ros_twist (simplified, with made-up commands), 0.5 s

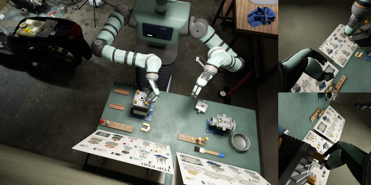R 593 39 202, 72 -43 -54, 51 86 1, 0, tips 13 31 104, 13 49 105, 6 37 55. L 508 259 242, 41 -13 -90, -86 26 -43, 37, tips 12 -14 105, 17 -64 105, 4 -64 106. Base. Camera 933 93 969, -45 -12 -89, -24 97 -1

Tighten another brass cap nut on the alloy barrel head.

right_twist: {linear: {x: 0.004, y: 0.002, z: 0.000}, angular: {x: 0.00, y: -0.01, z: -0.67}}
right_gripper: {position: 0.000}
right_thumb: {thumb_x: 0.000, thumb_y: 0.000, thumb_z: 0.000}
right_index: {index_x: 0.000, index_y: 0.000, index_z: 0.000}
right_middle: {middle_x: 0.000, middle_y: 0.002, middle_z: -0.002}
left_twist: {linear: {x: 0.000, y: 0.001, z: 0.000}, angular: {x: 0.00, y: 0.00, z: 0.00}}
left_gripper: {position: 0.037}
left_thumb: {thumb_x: 0.000, thumb_y: 0.000, thumb_z: 0.000}
left_index: {index_x: 0.000, index_y: 0.000, index_z: 0.000}
left_middle: {middle_x: 0.000, middle_y: 0.000, middle_z: 0.000}
cmd_vel: {linear: {x: 0.000, y: 0.000}, angular: {z: 0.000}}
